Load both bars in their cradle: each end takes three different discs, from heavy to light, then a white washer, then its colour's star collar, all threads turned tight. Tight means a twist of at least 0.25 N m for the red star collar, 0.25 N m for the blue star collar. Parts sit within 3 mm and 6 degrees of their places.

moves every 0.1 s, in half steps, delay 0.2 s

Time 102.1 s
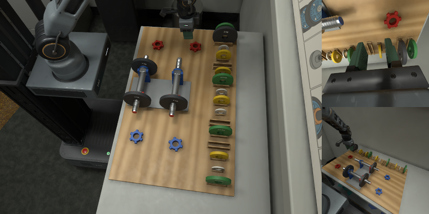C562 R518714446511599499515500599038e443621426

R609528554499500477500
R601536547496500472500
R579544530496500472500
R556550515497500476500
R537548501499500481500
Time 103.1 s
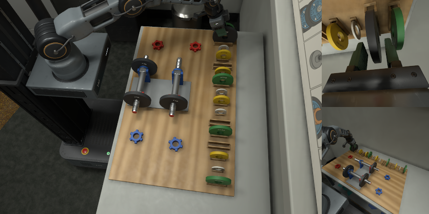C562 R555731462539592494516500599038e461659437

hold
hold
R500500500500500500462
hold
hold
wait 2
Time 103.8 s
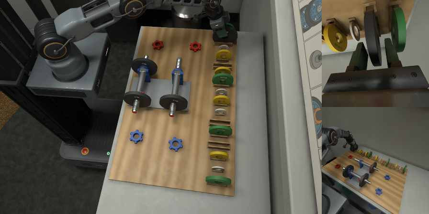C562 R556733462540591494516500599038e461660437

hold
hold
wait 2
R500492500
R500480500499500502500
R498462499502500509500
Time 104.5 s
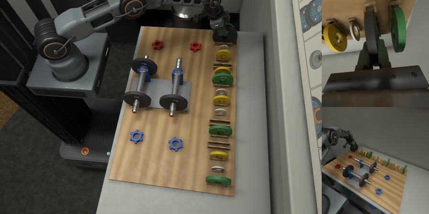C562 R556733462540591494516499599014e461660437

R495446496504500516500
R478448489505500525500
R461460478505498533500
R435470459502500534500
R418472448503500530500
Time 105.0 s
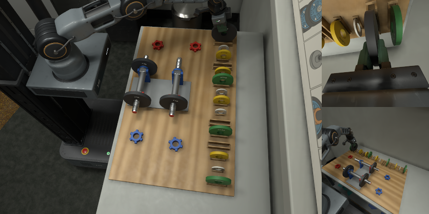C562 R554726461528596497515499599014e462660435

R403480439504500522500
R397490433502500515500
R395500433502500509500
R397502433500500506500
R406502438
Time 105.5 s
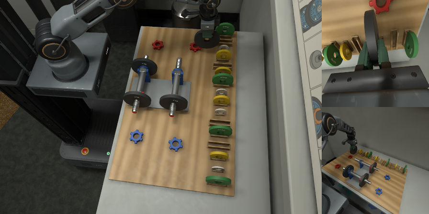C562 R533723448504600500515499599014e456639428

R416502445501500504500
R436500458
R450498466
R465496477
R474496484
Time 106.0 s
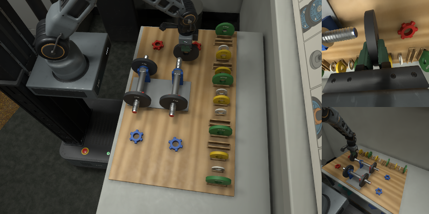C562 R511726434501600501515499599014e446622421

R486496492
hold
hold
hold
R499492496499502502500
R499492489
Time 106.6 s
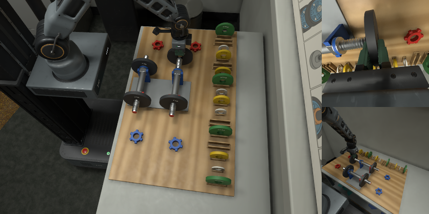C562 R505726430501600501515499599014e443619419

R498492487
R497494489
R497494489
R497494489
R498492491
